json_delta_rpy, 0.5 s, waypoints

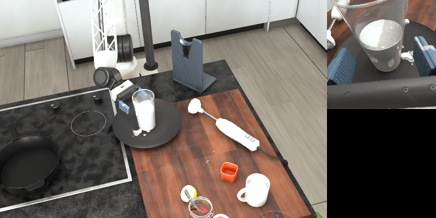R 627 -1 137, 84 50 -20, 51 -86 0, 94. Camera 1868 -100 1283, -71 12 -69, 23 97 -7

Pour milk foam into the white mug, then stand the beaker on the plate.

{"arm": {"position": {"x": -56.3, "y": -34.1, "z": 69.3}, "rotation": {"roll": 0.0, "pitch": 0.2, "yaw": 0.0}}}
